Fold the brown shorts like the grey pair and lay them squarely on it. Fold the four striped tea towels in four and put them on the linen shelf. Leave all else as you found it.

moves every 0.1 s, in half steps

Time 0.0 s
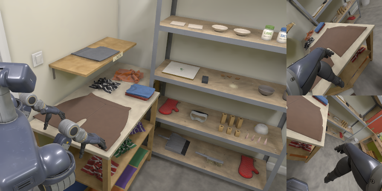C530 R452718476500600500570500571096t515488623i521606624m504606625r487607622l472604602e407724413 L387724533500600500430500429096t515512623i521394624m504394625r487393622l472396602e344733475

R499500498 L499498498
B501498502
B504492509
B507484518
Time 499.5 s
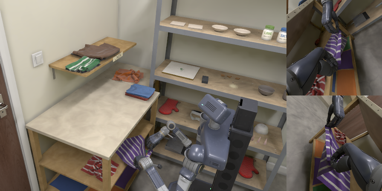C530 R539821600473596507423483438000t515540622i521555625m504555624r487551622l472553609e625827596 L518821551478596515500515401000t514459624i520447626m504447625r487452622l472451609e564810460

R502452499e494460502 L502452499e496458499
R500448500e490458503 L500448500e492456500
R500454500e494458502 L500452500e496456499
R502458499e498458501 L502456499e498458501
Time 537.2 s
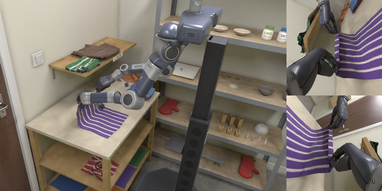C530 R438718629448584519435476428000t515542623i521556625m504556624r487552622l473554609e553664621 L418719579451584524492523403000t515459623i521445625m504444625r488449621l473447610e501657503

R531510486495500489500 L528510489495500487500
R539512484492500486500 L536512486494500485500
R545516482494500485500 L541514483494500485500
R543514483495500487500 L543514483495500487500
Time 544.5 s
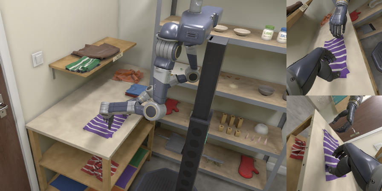C530 R489748601456589511430474434040t515520624i521574625m504575625r487575622l472577609e594667616 L465737557496600505499505400040t515481624i521426625m504426625r488425621l472423609e528664495

R491534490
R492528494
R495518497
R500506500500500500500
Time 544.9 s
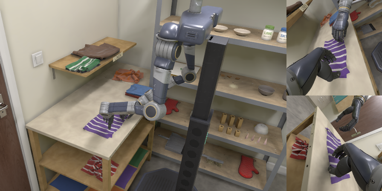C530 R488753599456589511430473434040t515520624i521574625m504575625r487575622l472577609e589668616 L465737557496600505499505400040t515481624i521426625m504426625r488425621l472423609e528664495

hold
hold
R496500499
R487500499
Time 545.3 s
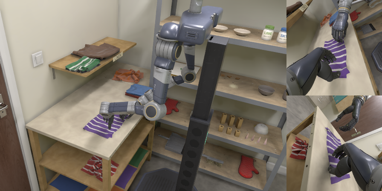C530 R487753600456589511430474434040t515520624i521574625m504575625r487575622l472577609e588668616 L466737557496600505499505400040t515481624i521426625m504426625r488425621l472423609e528664495

R483500505
R483498513
R493498520
R507498525
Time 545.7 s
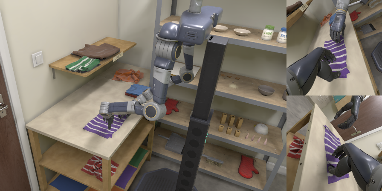C530 R484753603456589511430474434040t515520624i521574625m504575625r487575622l472577609e585669616 L465737557496600505499505400040t515481624i521426625m504426625r488425621l472423609e528664495

R513498527
R514500529
R515500527
R515498527
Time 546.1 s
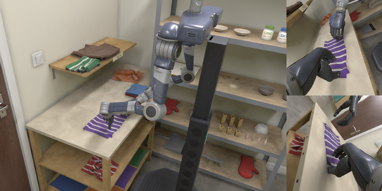C530 R487753609456589510430474434040t515520624i521574625m504575625r487575622l472577609e587668615 L466737557496600505499505400040t515481624i521426625m504426625r488425621l472423609e528664495

R515496525
R514494523
R518490520
R518484520
